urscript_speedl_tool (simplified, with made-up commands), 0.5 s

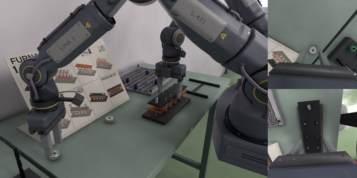R 141 343 773, 0 100 0, 82 0 -58, 72. L -229 374 479, 0 100 0, -12 0 -99, 44. Base. Camera 418, 0 39 92, 100 1 0

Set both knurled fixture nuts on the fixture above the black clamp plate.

right: speedl(in_tool([-0.039, -0.024, -0.099, 0.00, -0.01, 0.29]), a=5)
right: rq_move(95)
left: speedl(in_tool([0.001, 0.000, -0.001, 0.00, 0.00, 0.00]), a=5)
left: rq_move(153)
set_base([0.000, 0.000, 0.000])
